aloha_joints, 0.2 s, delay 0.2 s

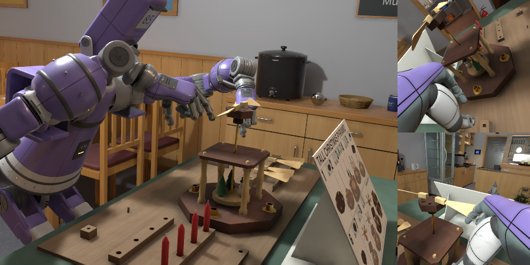R joints 114 66 -48 124 89 -65 56, 487 -129 278, 8 55 -83, 96 20 22, 59, tips 15 -4 124, 15 97 125, 6 43 75, -10 41 66. L joints 117 71 -63 110 107 -71 -25, 493 227 175, 11 -2 -99, -46 89 -7, 13, tips 15 -27 125, 15 -66 125, 6 -43 74, -10 -40 66. Torso joints 318. Base. Camera 913 -962 485, -42 87 -25, 89 45 6
[2.036, 1.243, -1.097, 1.923, 1.872, -1.232, -0.431, 0.13, 0.015, -0.027, 0.125, 0.015, -0.066, 0.125, 0.006, -0.043, 0.074, -0.010, -0.040, 0.066, 1.997, 1.154, -0.835, 2.158, 1.547, -1.132, 0.971, 0.61, 0.015, -0.004, 0.124, 0.015, 0.097, 0.125, 0.006, 0.043, 0.075, -0.010, 0.041, 0.066, 0.318, 0.000, 0.000, 0.000]

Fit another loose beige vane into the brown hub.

[1.872, 1.166, -1.108, 1.613, 2.002, -1.300, -1.131, 0.13, 0.015, -0.027, 0.125, 0.015, -0.066, 0.125, 0.006, -0.043, 0.074, -0.010, -0.040, 0.066, 1.995, 1.155, -0.835, 2.159, 1.547, -1.131, 0.970, 0.62, 0.016, -0.004, 0.124, 0.015, 0.097, 0.125, 0.007, 0.043, 0.074, -0.010, 0.041, 0.066, 0.319, 0.000, 0.000, 0.000]
